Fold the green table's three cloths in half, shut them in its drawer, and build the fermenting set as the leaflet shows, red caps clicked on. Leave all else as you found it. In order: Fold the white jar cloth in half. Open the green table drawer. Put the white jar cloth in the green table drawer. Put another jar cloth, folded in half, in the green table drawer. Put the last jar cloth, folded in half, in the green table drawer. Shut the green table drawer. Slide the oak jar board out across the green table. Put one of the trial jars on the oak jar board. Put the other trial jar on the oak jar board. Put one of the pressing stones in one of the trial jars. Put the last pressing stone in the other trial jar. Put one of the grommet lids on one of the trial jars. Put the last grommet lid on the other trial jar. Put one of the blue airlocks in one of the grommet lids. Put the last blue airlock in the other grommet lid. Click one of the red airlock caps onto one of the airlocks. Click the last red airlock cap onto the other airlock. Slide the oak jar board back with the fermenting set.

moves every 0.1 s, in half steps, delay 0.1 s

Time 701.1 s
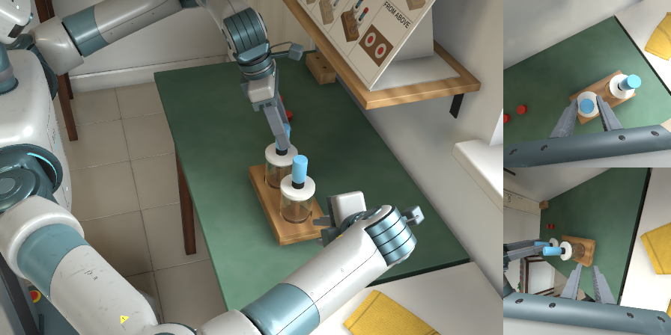C541 R535697428481571568519571432026e476662338 L523693492534594497492500400044e469640573

hold
hold
hold
hold
L491484502
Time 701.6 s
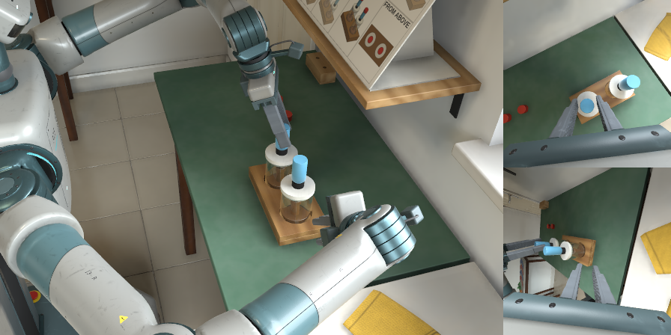C541 R535697428481571568519571432026e476662338 L523693492534594497492500400044e469639573

L485470502
L478460505
L476456504
L476456504
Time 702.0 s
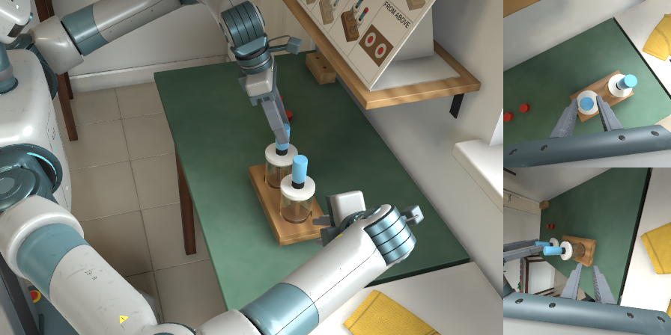C541 R535697428481571568519571432026e476662338 L521690492534594497492500400044e469638573

L479458509e486472505
L479472534
L479490563499498502500
L482502586
